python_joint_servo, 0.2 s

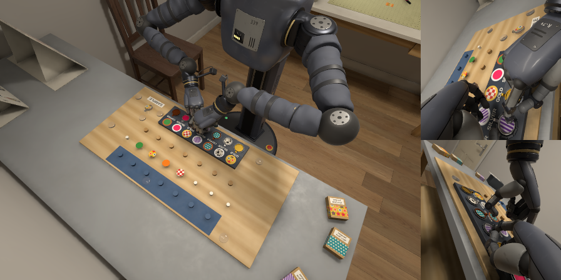R joints 49 48 -89 132 7 -42 52, 375 -8 832, 21 28 -94, 56 75 35, 0, tips 33 78 94, 27 103 123, 5 41 64, -10 37 58, -22 37 55. L joints 84 43 -106 130 39 -58 65, 416 56 866, 0 0 -100, -79 62 0, 21, tips 17 -22 106, 17 -72 108, 6 -44 74, -10 -40 66, -21 -39 60. Torso joints 665. Base. Camera 785 421 1582, -41 -36 -84, -67 74 1
right.servo_j([0.847, 0.836, -1.558, 2.305, 0.122, -0.725, 0.916])
right.gripper.move(0.000)
right.move_thumb(0.033, 0.078, 0.094)
right.move_index(0.027, 0.103, 0.123)
right.move_middle(0.005, 0.041, 0.064)
right.move_ring(-0.010, 0.037, 0.058)
right.move_little(-0.022, 0.037, 0.055)
left.servo_j([1.464, 0.746, -1.851, 2.273, 0.680, -1.008, 1.143])
left.gripper.move(0.021)
left.move_thumb(0.017, -0.022, 0.106)
left.move_index(0.017, -0.072, 0.108)
left.move_middle(0.006, -0.044, 0.074)
left.move_ring(-0.010, -0.040, 0.066)
left.move_little(-0.021, -0.039, 0.060)
torso.move(0.665)
base.move(0.000, 0.000, 0.000)

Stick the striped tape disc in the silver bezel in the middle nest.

right.servo_j([0.831, 0.832, -1.565, 2.285, 0.111, -0.714, 0.914])
right.move_index(0.028, 0.101, 0.124)
right.move_middle(0.005, 0.040, 0.065)
right.move_ring(-0.009, 0.037, 0.059)
right.move_little(-0.021, 0.037, 0.055)
left.servo_j([1.529, 0.770, -1.883, 2.158, 0.806, -0.861, 0.978])
torso.move(0.664)
